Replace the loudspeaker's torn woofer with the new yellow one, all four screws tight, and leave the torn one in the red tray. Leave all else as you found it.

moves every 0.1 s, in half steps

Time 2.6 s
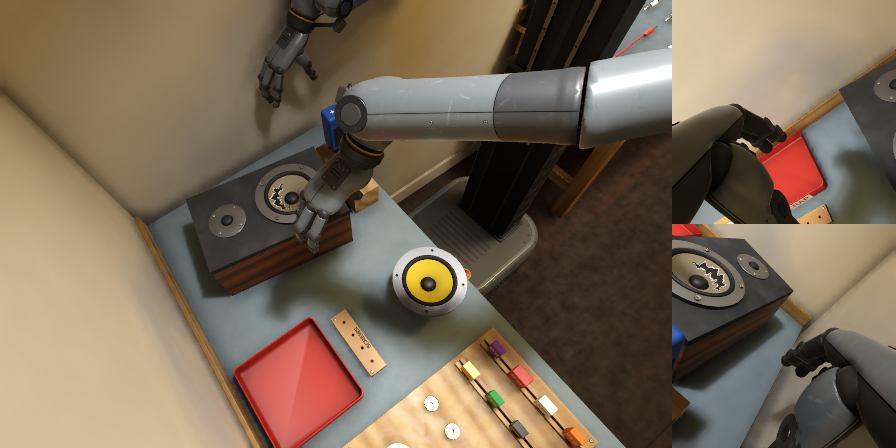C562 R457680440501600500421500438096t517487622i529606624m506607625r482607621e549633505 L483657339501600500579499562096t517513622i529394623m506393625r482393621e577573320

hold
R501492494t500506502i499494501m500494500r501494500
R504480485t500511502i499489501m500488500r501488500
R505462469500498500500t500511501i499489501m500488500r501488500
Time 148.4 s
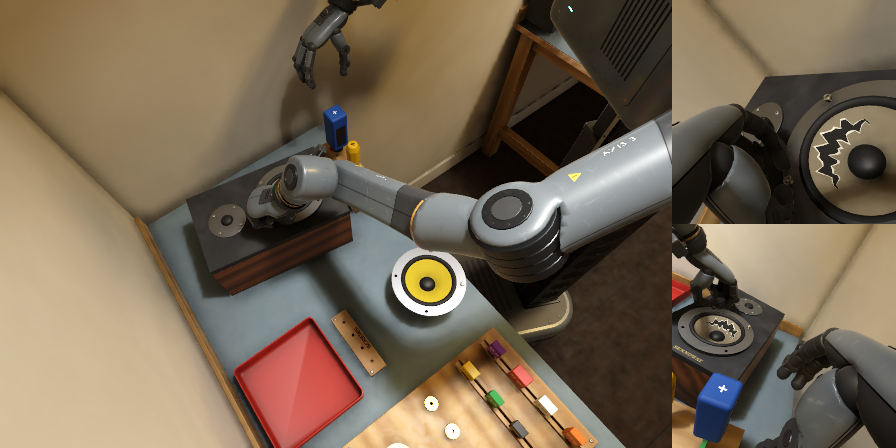C562 R479667434503597475411491456065t517506623i527587625m506587625r484587621e582641483 L450695360500600500598500482004t517468607i525439609m506456575r487459567e541612304

L502508500
hold
L500502500
Lt501497501i500503500
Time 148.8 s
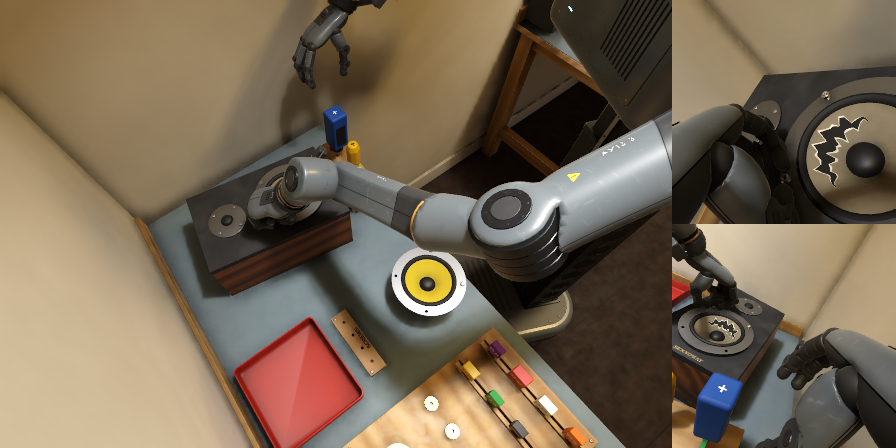C562 R479667434503597475411491456065t517506623i527587625m506587625r484587621e582641483 L450696360500600500598500482004t517468607i525439609m506456575r487459567e541613305

Lt501495501i500505500
Li499505500
Lt500496500i499505500
Lt500501499i500501499
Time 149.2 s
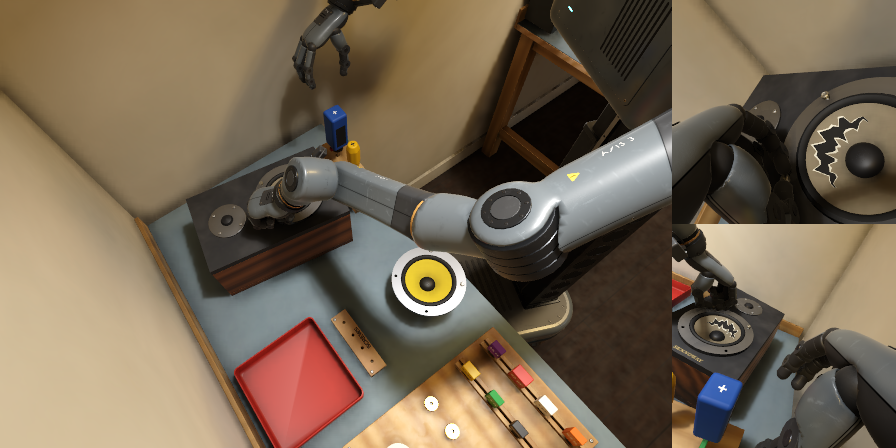C562 R479667434503597475411491456065t517506623i527587625m506587625r484587621e582641483 L450696360500600500598500482000t517464608i525443610m506456575r487459567e541613305

Lt500499498i500502498m500500499r500500499
L500500500500498500500i500502498m500500497r500500497
L502500500500490500500t501497499i500503499
L502500500500482500500m500500497r500500497
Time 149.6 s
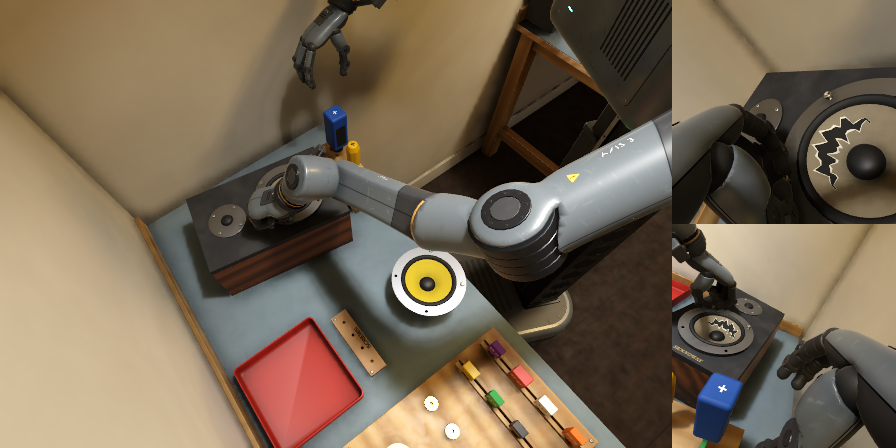C562 R479667434503597475411491456065t517506623i527587625m506587625r484587621e582641483 L450696360500600500599500487000t517464607i525444609m506456572r487459564e541613305

L502500500500472500500m500500497r500500497
L502500498500466500500i500503499m500500497
L502500500500466500500m500500497r500500497
L502500500500470500500t500498499r500499498
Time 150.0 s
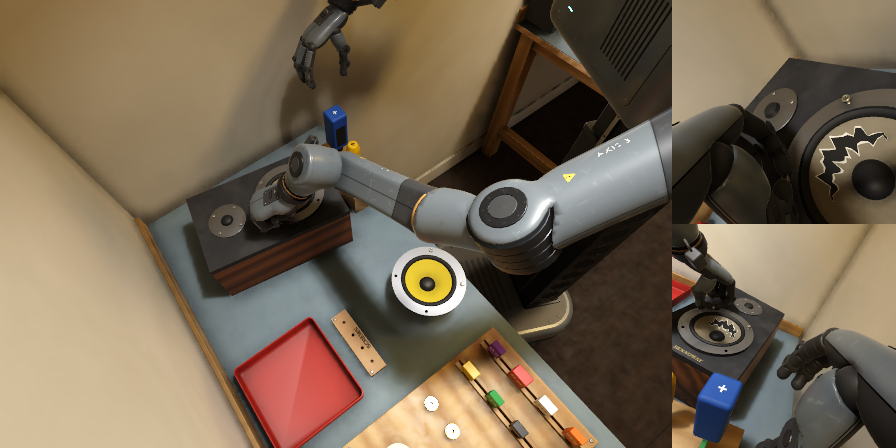C562 R479667434503597475411491456065t517506623i527587625m506587625r484587621e582641483 L450696360500600500599500511000t518464607i525444609m506456568r487459561e542616308

L502498500500482500500r500499499e497500509
L502496500
L502492498r500500501
L502492498m500500501
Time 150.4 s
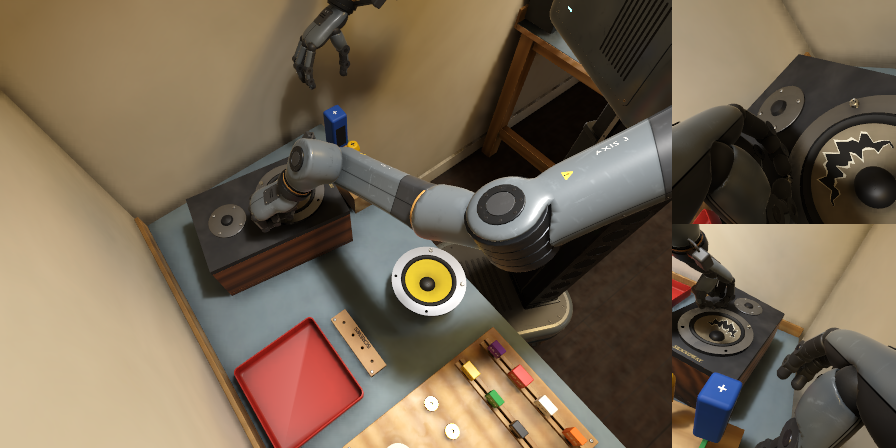C562 R479667434503597475411491456065t517506623i527587625m506587625r484587621e582641483 L450695360500600500599500516000t517463607i525444609m506456568r487459560e541616309

L502490500
L502490502t501500500
hold
L498498500t501498500
